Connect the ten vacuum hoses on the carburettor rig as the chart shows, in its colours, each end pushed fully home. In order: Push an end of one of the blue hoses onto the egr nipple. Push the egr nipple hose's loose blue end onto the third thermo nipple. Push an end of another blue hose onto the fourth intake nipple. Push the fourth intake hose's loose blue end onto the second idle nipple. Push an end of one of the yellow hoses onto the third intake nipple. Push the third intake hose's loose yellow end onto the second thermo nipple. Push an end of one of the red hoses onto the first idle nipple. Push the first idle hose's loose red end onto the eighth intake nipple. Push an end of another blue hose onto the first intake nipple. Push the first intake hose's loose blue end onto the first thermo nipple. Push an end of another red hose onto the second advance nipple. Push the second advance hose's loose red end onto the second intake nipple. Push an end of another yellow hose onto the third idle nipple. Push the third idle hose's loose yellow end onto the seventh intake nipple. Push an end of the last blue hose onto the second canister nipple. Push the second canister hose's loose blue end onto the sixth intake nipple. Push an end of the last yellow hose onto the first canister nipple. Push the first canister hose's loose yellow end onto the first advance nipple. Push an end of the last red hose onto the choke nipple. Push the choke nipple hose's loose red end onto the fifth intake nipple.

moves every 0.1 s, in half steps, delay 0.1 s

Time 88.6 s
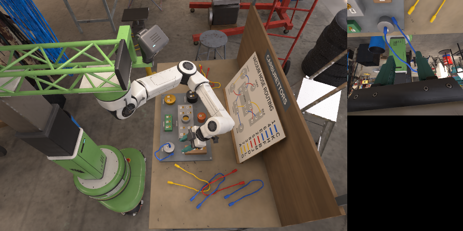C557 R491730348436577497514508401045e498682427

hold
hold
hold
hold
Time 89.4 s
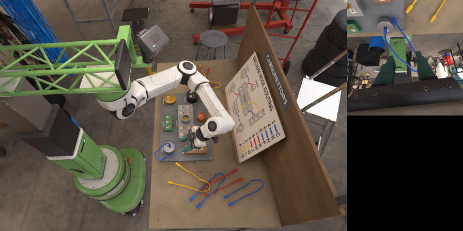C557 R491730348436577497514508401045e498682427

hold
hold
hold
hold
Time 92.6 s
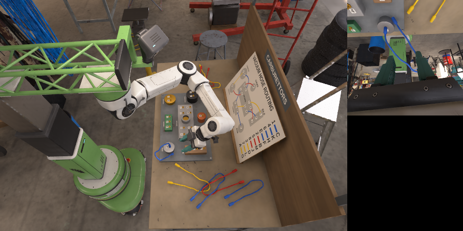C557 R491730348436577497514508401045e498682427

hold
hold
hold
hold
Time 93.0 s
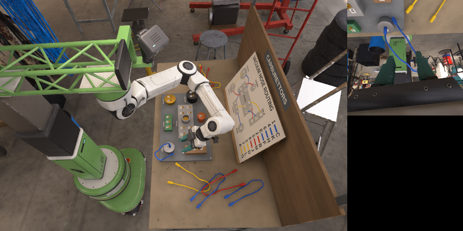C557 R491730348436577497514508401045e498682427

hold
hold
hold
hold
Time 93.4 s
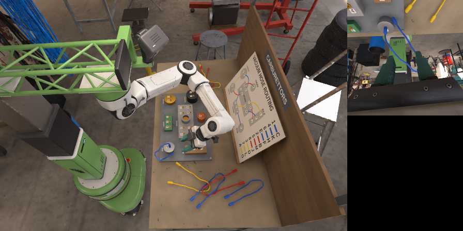C557 R491730348436577497514508401045e498682427

hold
hold
hold
hold
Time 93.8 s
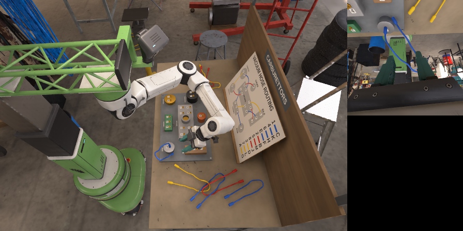C557 R491730348436577497514508401045e498682427

hold
hold
hold
hold
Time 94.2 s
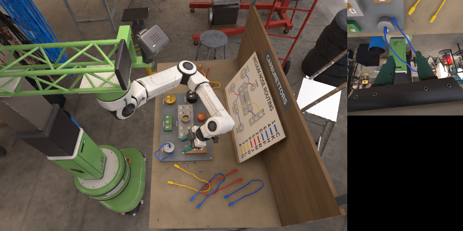C557 R491730348436577497514508401045e498682427

hold
hold
hold
hold
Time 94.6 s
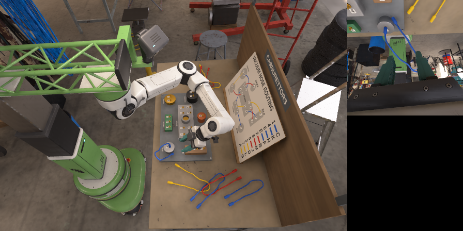C557 R491730348436577497514508401045e498682427

hold
hold
hold
hold
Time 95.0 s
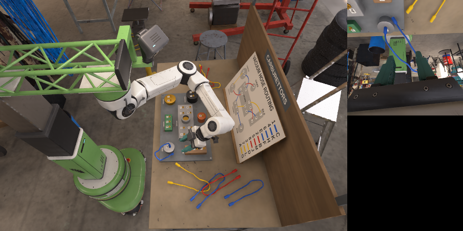C557 R491730348436577497514508401045e498682427

hold
hold
hold
hold
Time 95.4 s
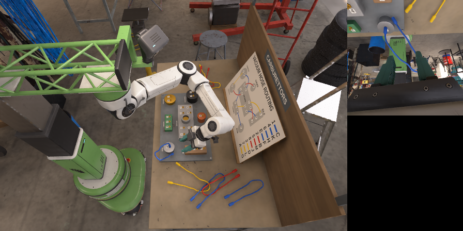C557 R491730348436577497514508401045e498682427

hold
hold
hold
hold
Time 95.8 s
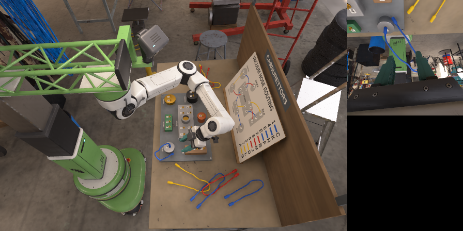C557 R491730348436577497514508401045e498682427

hold
hold
hold
hold
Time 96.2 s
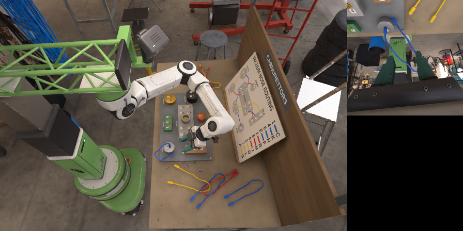C557 R491730348436577497514508401045e498682427

hold
hold
hold
hold
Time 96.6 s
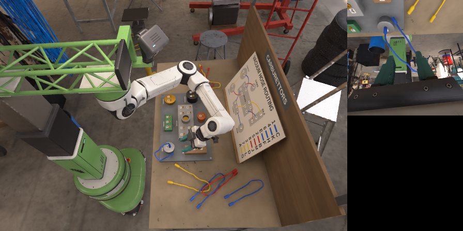C557 R491730348436577497514508401045e498682427

hold
hold
hold
hold
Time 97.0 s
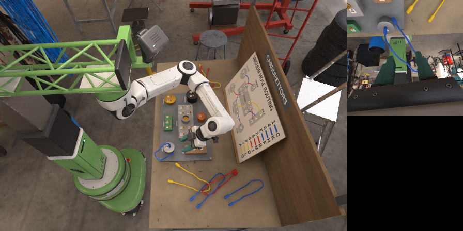C557 R491730348436577497514508401045e498682427

hold
hold
hold
hold
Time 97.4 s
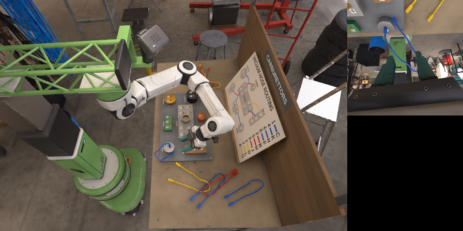C557 R491730348436577497514508401045e498682427

R493518493504504498485
R488536485510508495500
R487544483517514492500
R487544487522518488500
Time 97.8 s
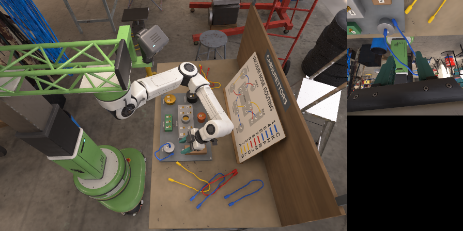C557 R490734347437578501511511401041e500683424

R489542491525520487500e544486440
R491538492526520485500
R494534491526522488500
R491532492527522491500
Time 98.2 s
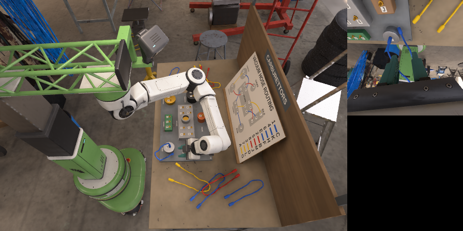C557 R488743345446581523500528404030e509682412

R490534494527522491500e538486416
R490536496527520491500e537474410
R487542499527520491500e527494411
R482550503523516493500e513520426
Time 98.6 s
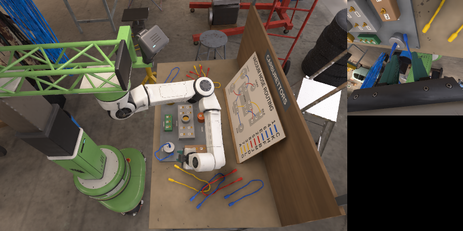C557 R486750343457577547487546412030e517679394

R480550513514510497500
R483540520506504499500
R488524516
hold
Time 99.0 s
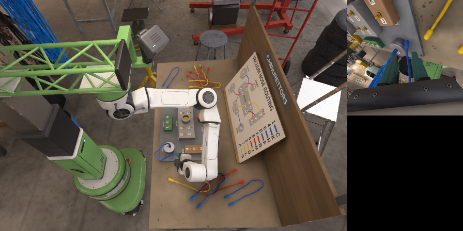C557 R482760346464572559482557420030e518684385

hold
hold
hold
hold
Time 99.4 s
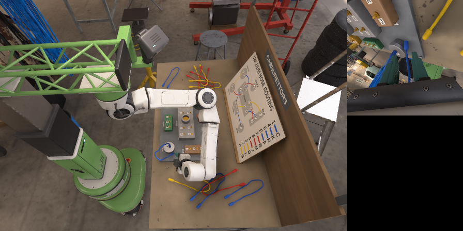C557 R481761347464572559482557420030e518684385

hold
hold
hold
hold
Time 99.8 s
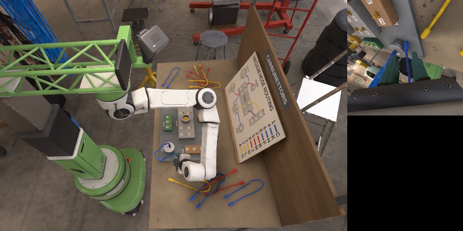C557 R481761347464572559482557420030e518684385

hold
hold
hold
hold
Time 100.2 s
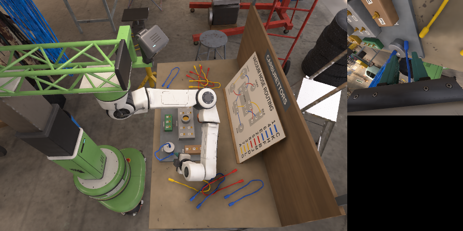C557 R481761347464572559482557420030e518684385

hold
hold
hold
hold
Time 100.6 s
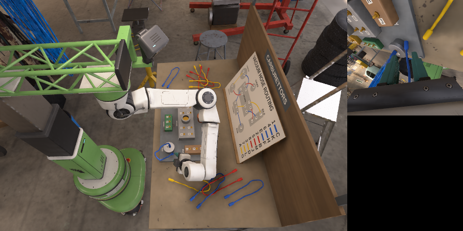C557 R481761347464572559482557420030e518684385

hold
hold
hold
hold
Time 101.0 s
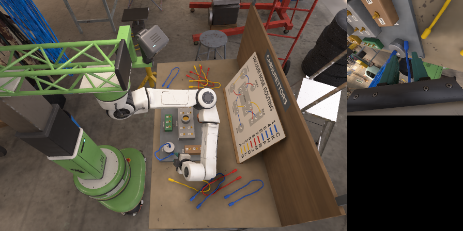C557 R481761347464572559482557420030e518684385

hold
hold
hold
hold
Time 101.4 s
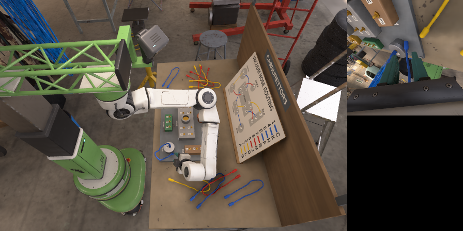C557 R481761347464572559482557420030e518684385

hold
hold
hold
hold
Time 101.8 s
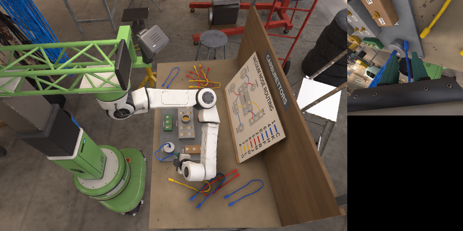C557 R481761347464572559482557420030e518684385

hold
hold
hold
hold
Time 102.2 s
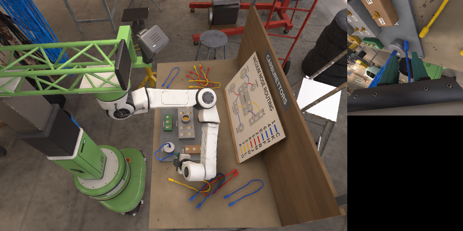C557 R481761347464572559482557420030e518684385

hold
hold
hold
hold
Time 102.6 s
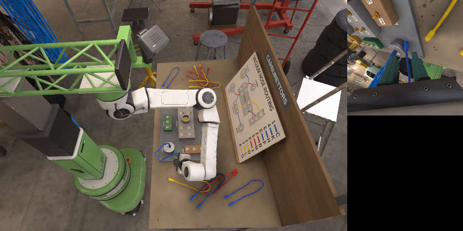C557 R481761347464572559482557420030e518684385

hold
hold
hold
hold
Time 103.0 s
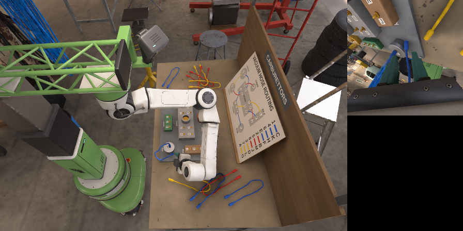C557 R481761347464572559482557420030e518684385

hold
hold
hold
hold
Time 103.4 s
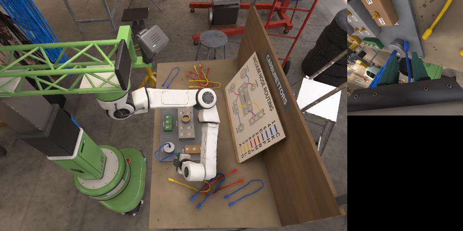C557 R481761347464572559482557420030e518684385

hold
hold
hold
hold
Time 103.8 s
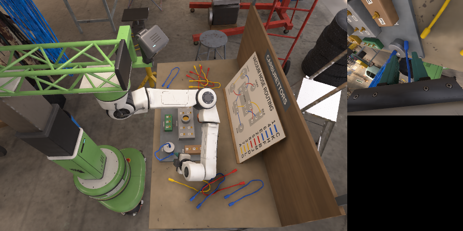C557 R481761347464572559482557420030e518684385

hold
hold
hold
hold
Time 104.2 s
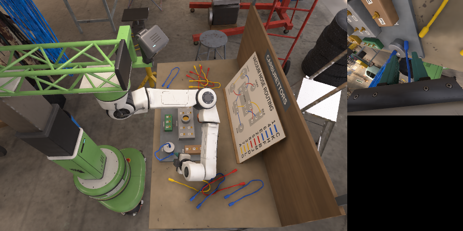C557 R481761347464572559482557420030e518684385

hold
hold
hold
hold
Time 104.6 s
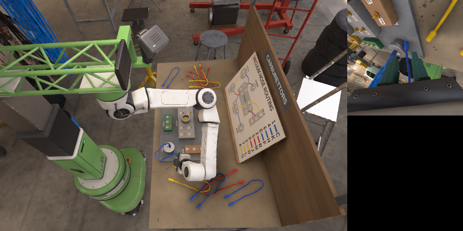C557 R481761347464572559482557420030e518684385

hold
hold
hold
hold
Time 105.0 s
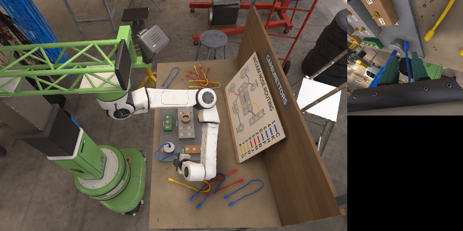C557 R481761347464572559482557420030e518684385

hold
hold
hold
hold
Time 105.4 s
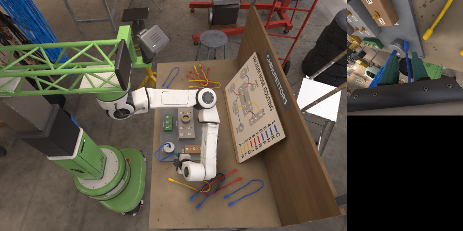C557 R481761347464572559482557420030e518684385

hold
hold
hold
hold
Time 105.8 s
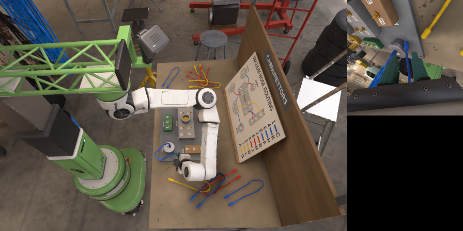C557 R481761347464572559482557420030e518684385

hold
hold
R493518515494498506500
R485534528488496511500
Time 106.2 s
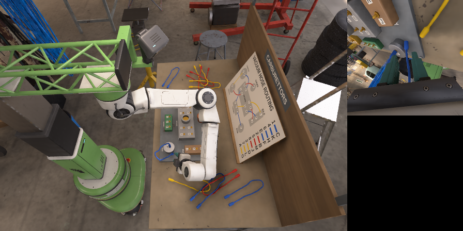C557 R481762347464572559482556419030e517685387

R482540533488496511500
R483538527491498506500
R485532521495498504500
R488522516
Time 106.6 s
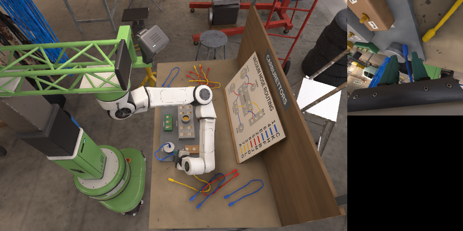C557 R478769352457574553480549415030e514689395

R493512507
hold
hold
R500498500501500498470
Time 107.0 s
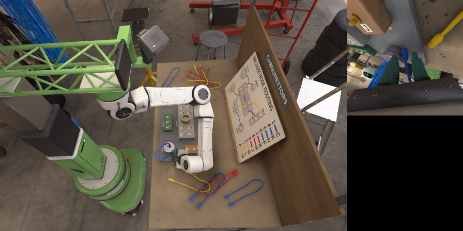C557 R476772355456574552480548415030e512691397

hold
R500500500500500500500
hold
hold
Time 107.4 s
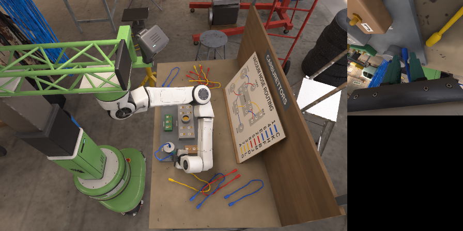C557 R476772355457574552480549415018e512691397

hold
hold
hold
hold
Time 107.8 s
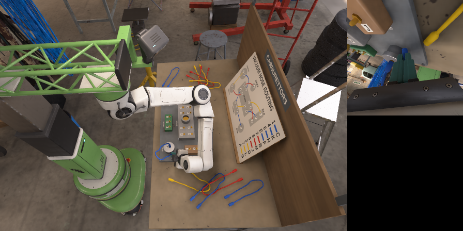C557 R476772355457574552480549415004e512691397

hold
hold
Re495508504
Re488522511
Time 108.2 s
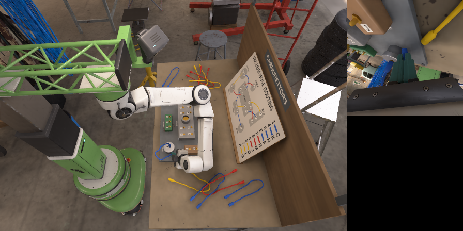C557 R476772355457574552480549415004e512691397

Re482532517
R500484500
R500460500
R501434503498498499500e507460519
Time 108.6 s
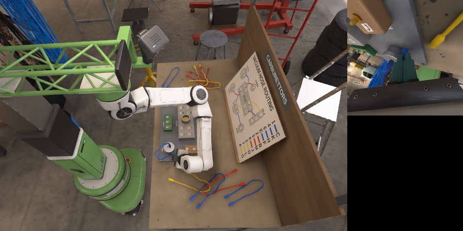C557 R476771355457574552480549415004e510695399

R498414511491492499500e500444542
R496404521483486497500
R494402532479482496500
R494414551476478497500
